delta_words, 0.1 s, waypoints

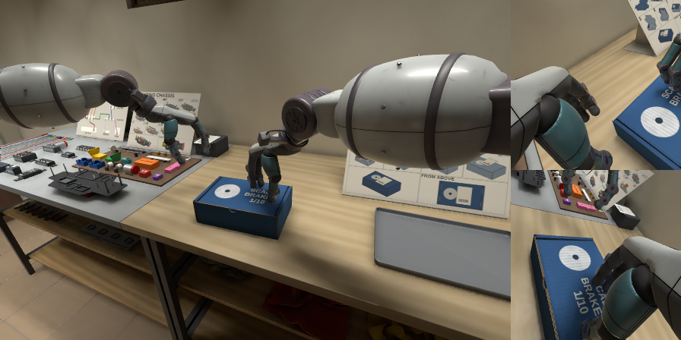R 8 321 552, -8 100 1, -47 -5 88, 58, tips 21 19 153, 30 97 155, 6 97 154. L -201 268 686, 23 96 -15, -71 6 -70, 60, tips 21 -18 153, 30 -98 155, 6 -98 155. Base. Camera 1279, -2 43 90, 100 4 0

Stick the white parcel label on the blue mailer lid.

R right 15 up 5 away 10 ccw 13 tipright 1 close 3t500502500i500499500m500499500 L left 5 up 5 away 20 tipaway 3 cw 13 tipleft 1 close 2t500499501i500501500m500500500 B500500500
